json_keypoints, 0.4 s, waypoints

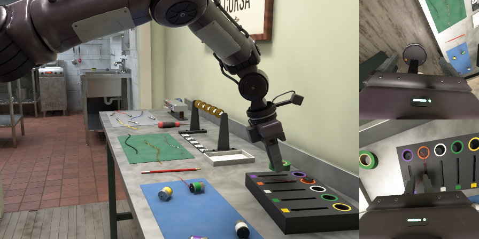R 470 -654 73, 12 -29 -95, -92 -40 0, 21. L 509 -54 395, 0 0 -100, 0 -100 0, 110. Camera -383 -708 353, 92 33 -20, 34 -94 0
{"right": {"points": [455.6, -618.9, 186.9, 489.2, -645.5, 73.0, 451.7, -661.6, 73.0]}, "left": {"points": [509.4, -54.5, 515.5, 509.0, -119.2, 395.3, 509.1, 10.8, 395.7]}}

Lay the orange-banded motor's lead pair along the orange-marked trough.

{"right": {"points": [458.4, -596.7, 173.9, 486.7, -628.0, 59.8, 446.9, -637.4, 59.8]}, "left": {"points": [509.2, -54.5, 515.4, 508.9, -119.3, 395.3, 509.0, 10.7, 395.5]}}
